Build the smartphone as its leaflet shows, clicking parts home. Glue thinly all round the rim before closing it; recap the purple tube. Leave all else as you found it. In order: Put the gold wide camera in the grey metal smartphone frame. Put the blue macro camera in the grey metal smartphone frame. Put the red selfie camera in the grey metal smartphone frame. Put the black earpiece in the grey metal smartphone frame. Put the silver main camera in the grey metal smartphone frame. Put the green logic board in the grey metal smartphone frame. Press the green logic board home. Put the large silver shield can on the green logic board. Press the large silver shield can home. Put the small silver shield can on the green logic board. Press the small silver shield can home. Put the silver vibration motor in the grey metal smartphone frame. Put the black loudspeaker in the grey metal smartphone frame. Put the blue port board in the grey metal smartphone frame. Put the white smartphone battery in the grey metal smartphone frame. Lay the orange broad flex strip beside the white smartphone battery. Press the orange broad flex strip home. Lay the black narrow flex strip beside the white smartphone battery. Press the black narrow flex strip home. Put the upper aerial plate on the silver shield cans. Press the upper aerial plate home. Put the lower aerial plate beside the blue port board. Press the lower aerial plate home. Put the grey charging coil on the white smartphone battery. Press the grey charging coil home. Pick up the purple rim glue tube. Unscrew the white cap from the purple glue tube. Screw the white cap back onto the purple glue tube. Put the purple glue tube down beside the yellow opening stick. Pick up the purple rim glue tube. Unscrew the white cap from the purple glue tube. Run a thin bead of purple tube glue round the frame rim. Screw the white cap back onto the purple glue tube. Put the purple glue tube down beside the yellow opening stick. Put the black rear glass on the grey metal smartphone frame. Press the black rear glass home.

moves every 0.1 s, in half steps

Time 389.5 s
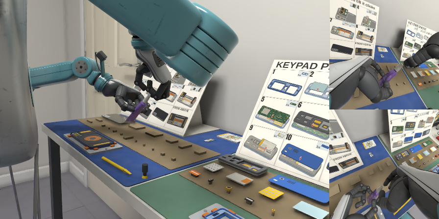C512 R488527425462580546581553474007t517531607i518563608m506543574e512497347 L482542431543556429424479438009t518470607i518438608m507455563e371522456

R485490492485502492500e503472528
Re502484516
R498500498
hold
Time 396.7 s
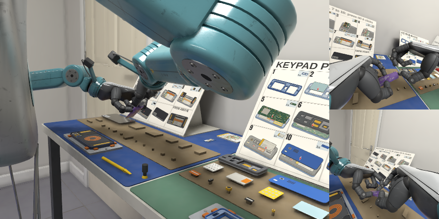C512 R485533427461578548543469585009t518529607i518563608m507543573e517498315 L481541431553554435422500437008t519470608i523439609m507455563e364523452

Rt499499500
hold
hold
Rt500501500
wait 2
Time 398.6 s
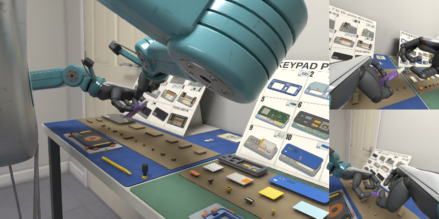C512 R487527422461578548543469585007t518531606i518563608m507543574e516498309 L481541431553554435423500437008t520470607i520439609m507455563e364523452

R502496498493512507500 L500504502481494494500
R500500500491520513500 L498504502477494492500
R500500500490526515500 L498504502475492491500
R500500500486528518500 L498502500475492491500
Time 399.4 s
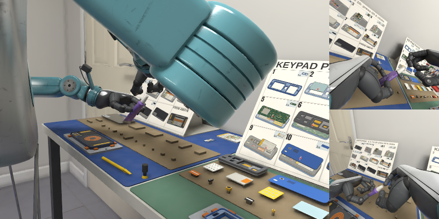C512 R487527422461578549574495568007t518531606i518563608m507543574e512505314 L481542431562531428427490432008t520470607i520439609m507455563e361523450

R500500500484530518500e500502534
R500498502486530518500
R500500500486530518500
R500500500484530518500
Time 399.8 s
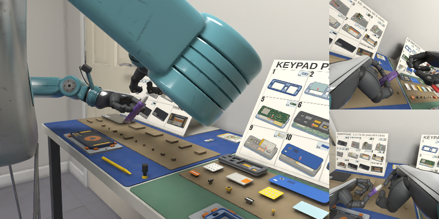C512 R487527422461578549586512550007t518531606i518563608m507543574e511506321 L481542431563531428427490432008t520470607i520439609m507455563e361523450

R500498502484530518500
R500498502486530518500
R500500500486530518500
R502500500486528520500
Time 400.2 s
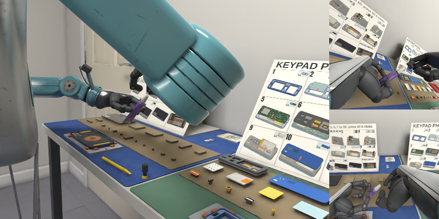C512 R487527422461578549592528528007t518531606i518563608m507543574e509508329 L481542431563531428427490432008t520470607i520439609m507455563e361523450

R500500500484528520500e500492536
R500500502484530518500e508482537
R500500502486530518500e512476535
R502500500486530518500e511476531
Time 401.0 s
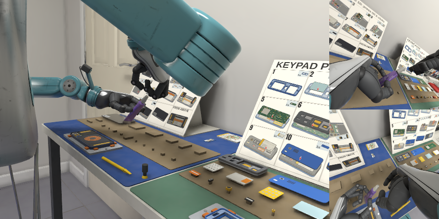C512 R487527422461578549583553482007t518531606i518563608m507543574e512500341 L481542431563531428427490432008t520470607i520439609m507455563e361523450

R502498500493512509500e507484511
R500500500496506504500
hold
hold
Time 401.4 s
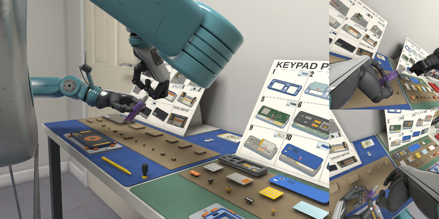C512 R488526422461578548580555475007t518531606i518563608m507543574e513498343 L481542431563531428427490432008t520470607i520439609m507455563e361524450

hold
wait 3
R498504502496506504500 L500498498505508491500
R498508504495512507500e499494510 L502498498510514483500
R499506506497510506500e503492508 L502500502512514479500
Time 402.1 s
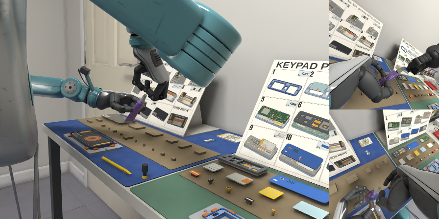C512 R487527423461578548577557470007t518531606i518563608m507543574e512498344 L482541431560529426423499437008t520470607i520439609m507455563e362520456

L500502504510512481500
R500500500 L498502504507508489500
hold
L500500498500500500500
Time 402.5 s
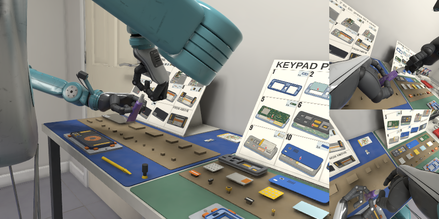C512 R487527423460578549576558470007t518531606i518563608m507543574e513498344 L481542431559528425420507440008t520470607i520439609m507455563e366512467

Lt500484491
hold
hold
hold
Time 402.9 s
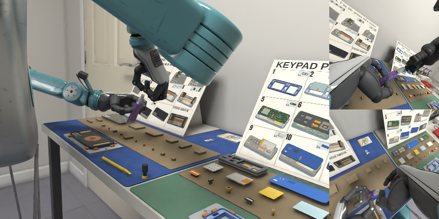C512 R487527423460578549576558470007t518531606i518563608m507543574e513498344 L482542431559529425420507440008t520470607i520439609m507455563e366513466

R493512507494506501500e497492514
R486524516490510501500e497486528
R484528520494508501500e499482526
R488526515e502484516
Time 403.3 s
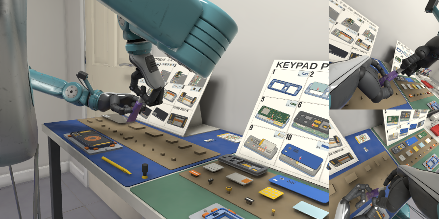C512 R485532426463580547574556463007t518531606i518563608m507543574e512495348 L482542431559528425420507440008t520470607i520439609m507455563e366513466

R495516509e503488508
R498506502500500500500
hold
hold
Rt500505500i500495500
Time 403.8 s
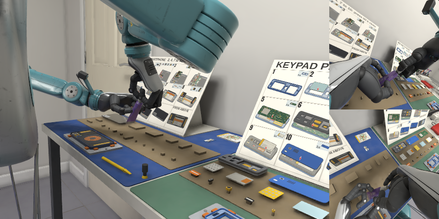C512 R484533427463580547574556463007t518531606i518563608m507543574e513494349 L482542431559529425420507440008t520470607i520439609m507455563e366512466

hold
hold
Rt500498500i501495500
Rt500497500i501495500
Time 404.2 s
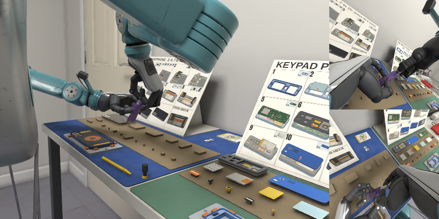C512 R484533427463580547574556463002t518534607i518558608m507543574e513494349 L482542431559529425420507440008t520470607i520439609m507455563e366513466

Rt500498500i500500499
Rt501506497i501497497m500500499
Rt501512494i501493495m500500497
Rt501514493i502489493
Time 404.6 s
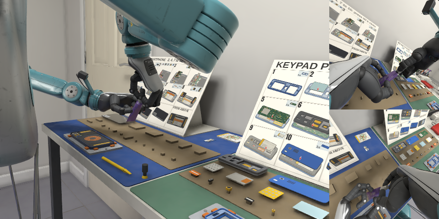C512 R484533427463580547574556463001t518534606i519556607m507543573e513494349 L482542431559529425420507440008t520470607i520439609m507455563e366512466

Rt501512494m500500497
Rt501513494i502487493m500500497
Rm500500497
Rt500513493i500487492m500500497
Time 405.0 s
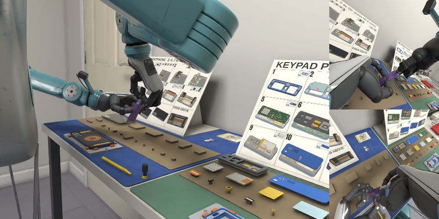C512 R484533427463580547574556463000t519534606i521556607m507543569e513494349 L482542431559529425420507440008t520470607i519439609m507455563e366513466

Rm500500497
hold
R500500500500498500500m500500497
R500500502507486491500
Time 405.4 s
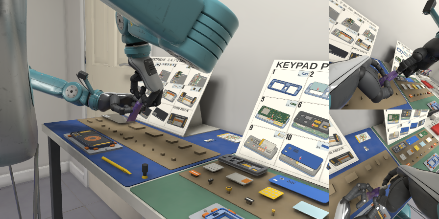C512 R484533427463580547574556463000t519534606i521556608m507543566e513494349 L482542431559529425420507440008t520470607i519439609m507455563e366512466

R500502502514470482500
R502502502523452471500m500501498
R502500502528438463500t500510495i500490494
R502500500532430458500t500511495i500489494
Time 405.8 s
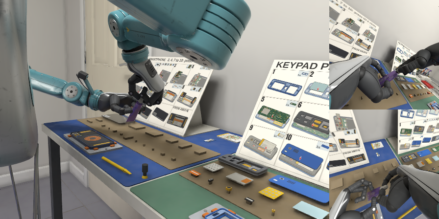C512 R485534427463580547590543497001t519534606i520556608m507544563e516492343 L482542431559529425420507440008t520470608i520439608m507455563e366513466

R502500502534428458500t500512494i501488493m500501499
R502502502534428458500t500514493i502486491
R502502502532432460500t499514492
R502502500525446467500
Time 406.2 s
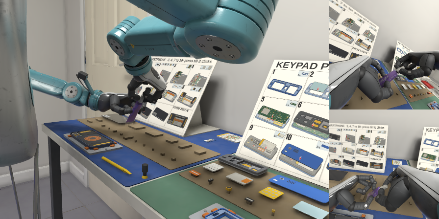C512 R485533427463580547586510550002t522534607i518556608m507545562e521490330 L482542431560529425421507440008t520471608i520440608m507455563e366513466

R498500502520458476500t497514492e497516456
R498500502516464482500e475556450
R502502500514468482500e469562451
R502502500516468482500e480536462
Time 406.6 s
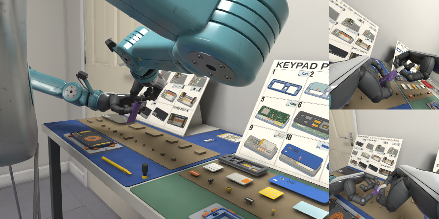C512 R485533427463580547569491572001t520535606i519556608m507545562e518497321 L481542431559528425420507440008t520470608i520439608m507455563e366512466

R500500502518468480500
R500502502512474485500e498502482
hold
hold
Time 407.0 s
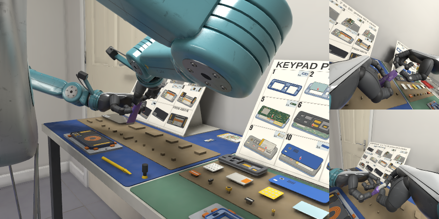C512 R485533427463580547554477581000t519535606i519555608m507545562e517498317 L482542431559529425420507440008t520470608i520439608m507455563e366512466

R500500500
hold
hold
Rt499512494i503487491 Lt500483490i501515492
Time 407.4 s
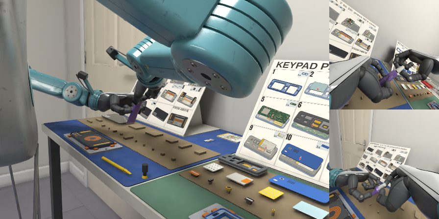C512 R485533427463580547554478581000t519535606i519555608m507545562e517498317 L482542431559528425420507440008t519470608i520439608m507455563e366512466

Rt499506497i501493496
Rt500500499i500500501
Rt500499499i500501500
Rt501499500i500503501
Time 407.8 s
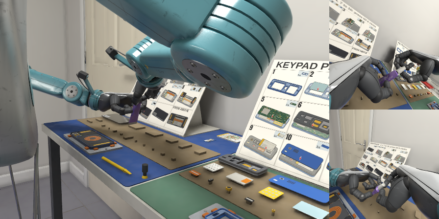C512 R485533427463580547554478581001t519534606i519555608m507545562e517498317 L482542431559528425420507440008t519470607i522439609m507455563e366512466

Rt500497501i499504500 L498500498
Rt500496501i499504500
Rt500496500i500504500 Li499516489
Rt499499499i499504500m500499502
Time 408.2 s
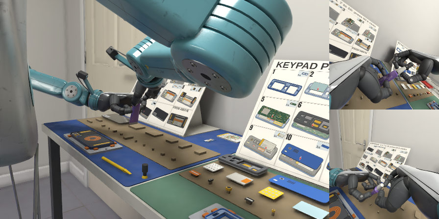C512 R485533427463580547554478581008t520530607i518560608m507545562e517498317 L481542431559528425420507440007t518469607i521438610m507455563e366512466

Rt499501499m500498507
Rm500498507
Rt499501500i500501500m500499507
Rt499501500m499500506
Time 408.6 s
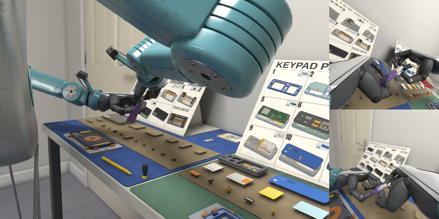C512 R485533428463580547554478581007t519531606i518563608m507543569e517498317 L481542431559529425420507440007t518469607i518438609m507455563e366512466

hold
Rm500500502
R498500500m500501501
R494498503
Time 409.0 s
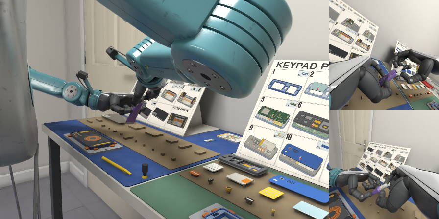C512 R485533428463580547554478581007t518531606i518563608m506543574e517498317 L481542431559529425420507440007t518469607i518438609m507455563e366512466

R494496503
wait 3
Lt501486492
hold
hold
R502502502
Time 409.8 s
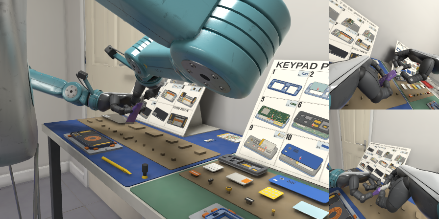C512 R485533428463580547554478581007t518531606i518563608m506544574e517498317 L481542431559529425420507440007t519469607i518438609m507455563e366512466

R504502504
R504502504
hold
R500500500
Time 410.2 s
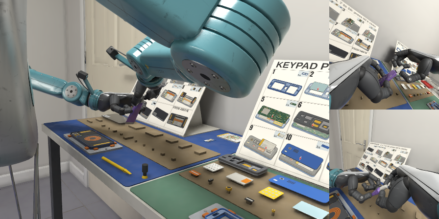C512 R485533428463580547554478581007t518531606i518563608m506544574e517498318 L481542431559529425420507440007t519469607i518438609m507455563e366512466

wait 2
Rt500505500i501495500
hold
Ri501495499
Rt500497500i500494500
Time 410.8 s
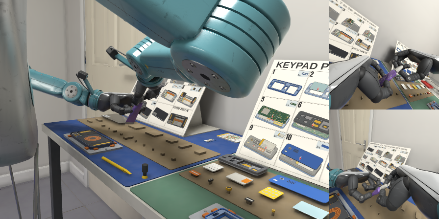C512 R485533428463580547554478581002t518535607i519559608m506544574e517498318 L481542431559528425420507440007t519469607i518438609m507455563e366512466

Rt500499499i500498499
Rt500503497i500496497m500500498
Rt501508496i501494496m500500497
Rt501508496i501494496m500500497
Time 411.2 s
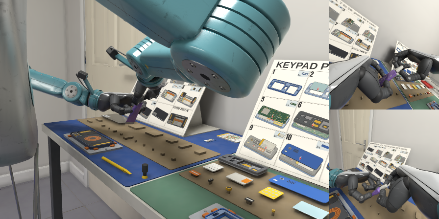C512 R485533428463580547554478581001t518534605i519557607m506544572e517498318 L481541431559529425420507440007t519469607i518438609m507455563e366512466

Rt501508497i502493497m500500497
Rm500500497
Rm500500497
Rt500509496i500491496m500500497 Lt500486492
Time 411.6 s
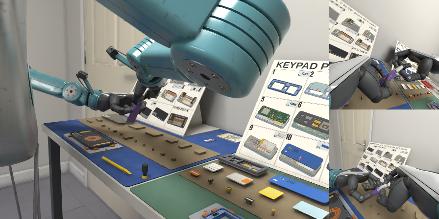C512 R485533428463580547554478581001t518535606i520557608m506544568e517498318 L481542431559528425420507440008t519469607i518438609m507455563e366512466

hold
Rt500507497i500493497m500500498
Rt501502499i501498499m500500501
Rt501499500i502501500
